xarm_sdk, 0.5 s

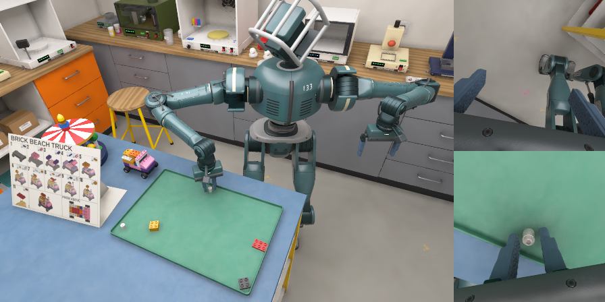R 332 -316 27, 0 0 -100, 32 -95 0, 27. L 249 328 147, 0 1 -100, 0 -100 -1, 110. Base. Camera 1112 -154 906, -75 -8 -66, -6 100 -5
right.set_servo_cartesian([331.8, -315.9, 26.7, 180.0, 0.2, 18.9])
right.set_gripper_position(210)
left.set_servo_cartesian([249.1, 328.2, 147.5, -179.6, -0.2, 0.0])
left.set_gripper_position(850)
base.move(0.0, 0.0, 0.0)

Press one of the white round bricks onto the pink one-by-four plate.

right.set_servo_cartesian([331.5, -316.2, 26.8, 180.0, 0.2, 18.9])
right.set_gripper_position(1)
left.set_servo_cartesian([249.2, 328.3, 147.5, -179.6, -0.2, 0.0])
base.move(0.1, -0.2, 0.0)
